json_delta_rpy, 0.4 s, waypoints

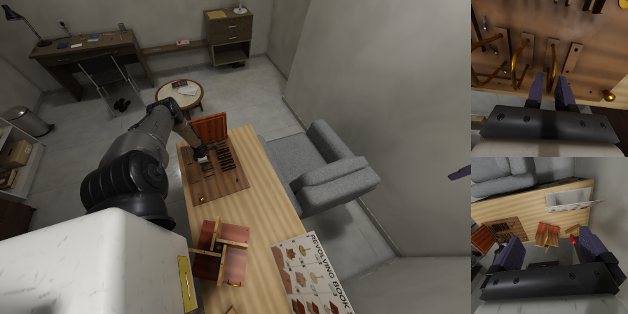R 627 5 741, 0 0 -100, 0 -100 0, 94. L 161 636 103, 0 0 -100, 1 -100 0, 23. Base. Head 71 58. Camera 182 65 1014, 17 50 -85, 95 -33 0

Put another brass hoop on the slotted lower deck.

{"right": {"position": {"x": 0.1, "y": 0.0, "z": 0.0}}, "left": {"position": {"x": 0.2, "y": -0.1, "z": -1.6}, "rotation": {"roll": 0.1, "pitch": 0.0, "yaw": 0.0}, "grip": 0.01}, "base": {"forward": 0.1, "left": 0.0, "turn_left": 0.0}}
